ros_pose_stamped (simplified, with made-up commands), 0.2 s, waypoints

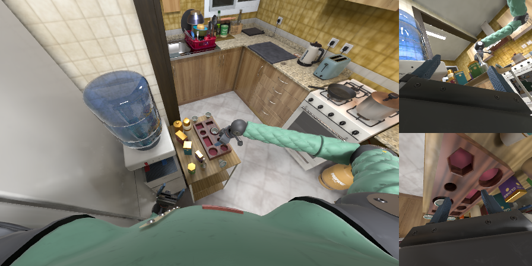R 594 -169 90, 23 37 -90, -85 52 0, 70. L 328 128 16, 41 -54 73, -18 -84 -52, 110. Base. Head -4 54. Camera 129 -9 831, 58 -4 -81, -7 -100 0
right_pose: {position: {x: 0.5936, y: -0.1690, z: 0.0902}, orientation: {x: -0.478, y: 0.849, z: 0.108, w: 0.197}}
right_gripper: {position: 0.0703}
left_pose: {position: {x: 0.3281, y: 0.1283, z: 0.0164}, orientation: {x: 0.230, y: -0.284, z: 0.930, w: 0.029}}
left_gripper: {position: 0.1100}
base: {forward: 0.0000, left: 0.0000, turn_left: 0.000}
head: {pan: -0.073, tilt: 0.944}

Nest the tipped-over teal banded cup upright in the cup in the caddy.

right_pose: {position: {x: 0.5209, y: -0.1766, z: 0.0926}, orientation: {x: -0.329, y: 0.863, z: 0.136, w: 0.359}}
left_pose: {position: {x: 0.3282, y: 0.1284, z: 0.0162}, orientation: {x: 0.229, y: -0.283, z: 0.931, w: 0.029}}
base: {forward: 0.0004, left: -0.0002, turn_left: 0.001}
head: {pan: -0.071, tilt: 0.942}
